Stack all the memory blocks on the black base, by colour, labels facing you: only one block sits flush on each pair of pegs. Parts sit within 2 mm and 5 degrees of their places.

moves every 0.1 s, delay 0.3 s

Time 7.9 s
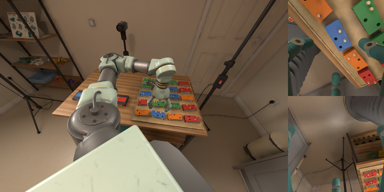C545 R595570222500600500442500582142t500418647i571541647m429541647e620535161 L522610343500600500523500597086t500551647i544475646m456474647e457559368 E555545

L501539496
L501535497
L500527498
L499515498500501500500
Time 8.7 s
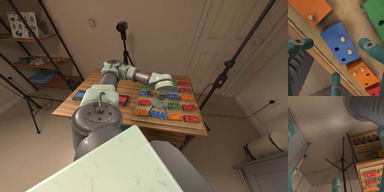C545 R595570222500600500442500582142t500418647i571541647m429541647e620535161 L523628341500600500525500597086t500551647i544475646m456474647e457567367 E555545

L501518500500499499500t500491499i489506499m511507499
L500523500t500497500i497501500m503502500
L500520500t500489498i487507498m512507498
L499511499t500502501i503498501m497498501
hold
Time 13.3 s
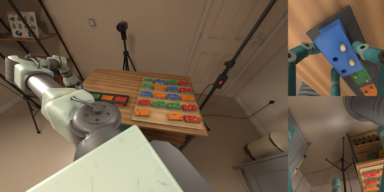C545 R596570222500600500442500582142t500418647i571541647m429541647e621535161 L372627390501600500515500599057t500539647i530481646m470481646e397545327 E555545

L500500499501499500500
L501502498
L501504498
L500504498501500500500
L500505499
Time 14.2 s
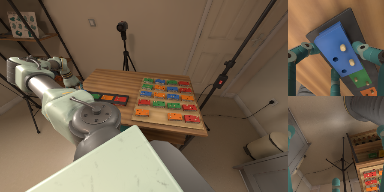C545 R596570222500600500442500582142t500418647i571541647m429541647e621535161 L372629390500600502515498599057t500539647i530481646m470481646e396546327 E555545

L500505499
L499505498
L500503498
hold
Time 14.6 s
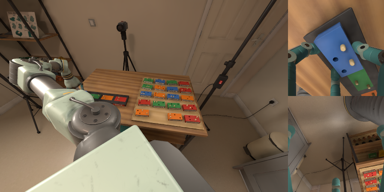C545 R596570222500600500442500582142t500418647i571541647m429541647e621535161 L372632390500600502515498599057t500539647i530481646m470481646e396548327 E555545

L500499499
hold
hold
Lt500494499i497503500
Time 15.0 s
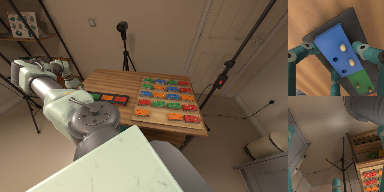C545 R596570222500600500442500582142t500418647i571541647m429541647e621535161 L372633390500600502515498599057t500539647i530481646m470481646e396549328 E555545

L500500499t500498500i499501500m501501500
Lt500501500i501500500m499500500
L500497499t500502500i502499500m498499500
L501486498t500503500i504499500m497499500
L505474497t500504500i504498500m496498500e495487492
L522469494500499499500t500509499i510495500m490495500e493477485
L542473492i511495500m489495500e493473483
L562482489500499500500m491496501e494473483
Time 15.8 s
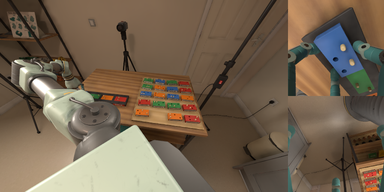C545 R596570222500600500442500582142t500418647i571541647m429541647e621535161 L372632390500600502515498599061t500542647i531480646m469480646e397548328 E555545

L573491487t500502500i505498500
L579497486m497500500
L581501486499499499500
L581502486m499500500
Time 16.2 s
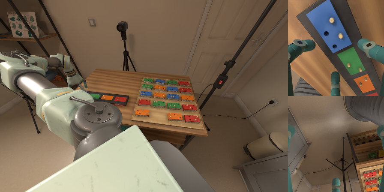C545 R596570222500600500442500582142t500418647i571541647m429541647e621535161 L385623388500600502514498599082t500550646i542475646m459475646e394539322 E555545

L581502486e509501516
L581502485500499499500e511505520
L581501485e514509525
L581502485e519511531
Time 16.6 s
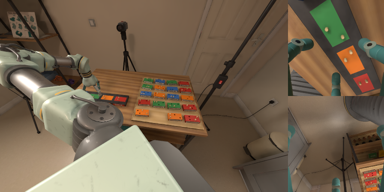C545 R595570222500600500442500582142t500418647i571541647m429541647e621535161 L413623383500600501513499599085t500551646i543474646m456475646e395534322 E555545

L581502486500499500500e523516536
L581502486499498500500
L580501486
L580502485
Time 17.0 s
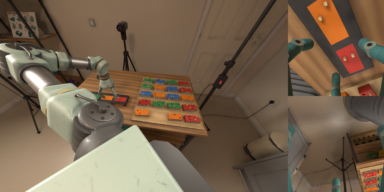C545 R595570222500600500442500582142t500418647i571541647m429541647e621535161 L442624379500600501512499599086t500551646i544474646m456474647e399536330 E555545

L580502485500499499500
L581502485
L581501486
L581502486500499500500
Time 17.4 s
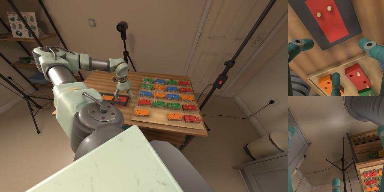C545 R595570222500600500442500582142t500418647i571541647m429541647e621535161 L471626374500600501511499599086t500551646i544474646m456474647e411544344 E555545

L579502486
L571501487e567525525
L559501489e558518517
L544501492
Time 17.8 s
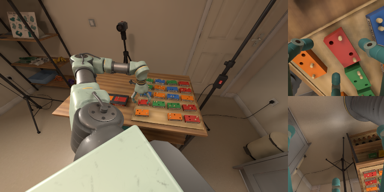C545 R595570222500600500442500582142t500418647i571541647m429541647e620535161 L500627369500600500510500600086t500551646i544474646m456474647e431557359 E555545

L531501493500499499500
L517501496
hold
L501499499
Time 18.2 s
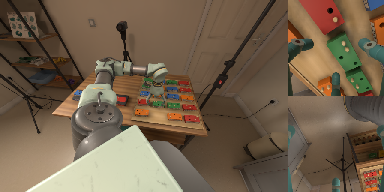C545 R595570222500600500442500582142t500418647i571541647m429541647e620535161 L522628365500600500509500600086t500551646i544474646m456474647e451565366 E555545

hold
hold
L500509499500501500500t500496500i497502500m504502500
L500519499500501501500i496503500
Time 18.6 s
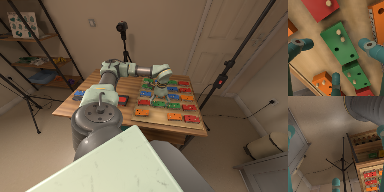C545 R595570222500600500442500582142t500418647i571541647m429541647e620535161 L527629365501600500508500600086t500551646i544474646m456474647e456566367 E555545

L500523500i498502500m502501500
L500519500t500497500i496503500m504502500
L499511499t500499500i500500501m501501500
hold
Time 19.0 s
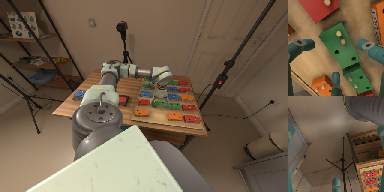C545 R595570222500600500442500582142t500418647i571541647m429541647e620535161 L527633365500600500509500600079t500548646i541476646m458476647e456568367 E555545

L499500499t500501500i501499500
hold
hold
hold
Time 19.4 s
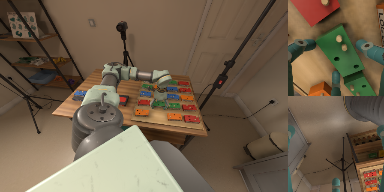C545 R595570222500600500442500582142t500418647i571541647m429541647e620535161 L527637365500600500509500600077t500546646i541476647m460477647e457570366 E555545

Lt500496500i496502500m504502500
L500499499t500488500i490506500m510506500
Lt500488500i490506500m510506500
L499497499t500498499i497502499m503502499
L498490499t500499499i498502499m502502499
L496481500i499502499
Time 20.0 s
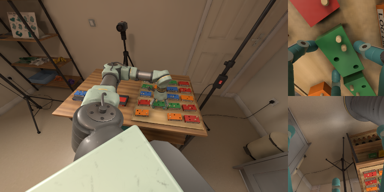C545 R595570222500600500442500582142t500418647i571541647m429541647e620535161 L527637365500600500509500600064t500540647i535480647m466480647e457570366 E555545

L489470501t500493499i496504499m505504499
L478463502m504504499
L458467505
L440476509500501500500m502504499
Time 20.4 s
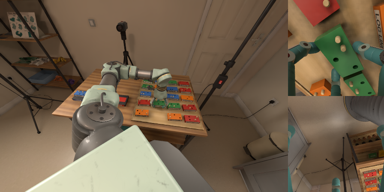C545 R595570222500600500442500582142t500418647i571541647m429541647e620535161 L526634365500600500509500600061t500540646i532480646m468481646e456569366 E555545

L426488511i498504499
L422495512i499504500
L422499512500501500500
L422501511m501505500
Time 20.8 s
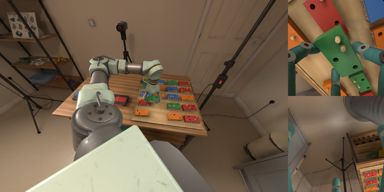C545 R595570222500600500442500582142t500418647i571541647m429541647e620535161 L511623367500600500509500600058t500539646i531481646m469481646e443562364 E555545

L423501511500502500500e448472461
L422501511
L423501511
L422501511500501500500
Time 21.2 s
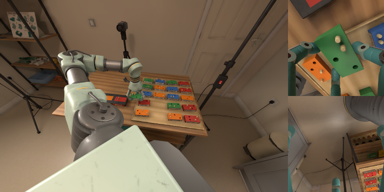C545 R595570222500600500442500582142t500418647i571541647m429541647e621535161 L483624372500600500511500599058t500540646i531481646m469482646e420550352 E555545

L422500511
L422500512500501501500
L422500511500501501500e481491471
L423501512
